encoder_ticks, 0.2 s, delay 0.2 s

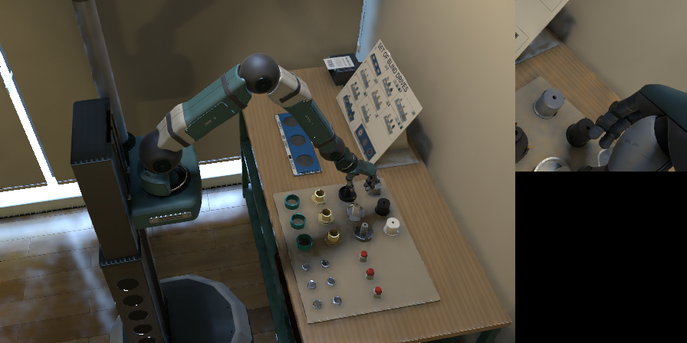R joints 0 45 105 -8 0, 650 12 141, 0 0 -100, 100 0 0, 31, tips 15 23 124, 24 70 126, 6 70 125. Torso joints 703. Base. Camera 120 -1072 1434, 13 68 -72, 98 -20 -1
2052,2564,3244,1961,2046,31,15,23,124,24,70,126,6,70,125,703,0,0,2048

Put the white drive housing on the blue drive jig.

2052,2553,3246,1969,2046,31,15,24,124,24,69,125,6,69,125,676,0,0,2048
